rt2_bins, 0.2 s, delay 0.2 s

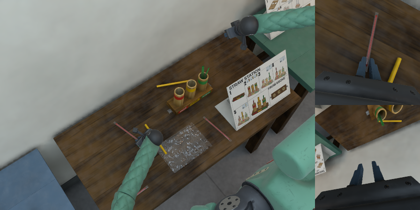R 772 -386 445, 53 -11 -84, 21 98 0, 26. L 740 215 15, 52 14 -84, 26 -97 0, 11. Base. Camera 27 617 1876, 39 -29 -87, -60 -80 0

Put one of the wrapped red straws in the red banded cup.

0 128 128 128 128 128 128 194 128 128 134 128 128 128 254 128 128 128
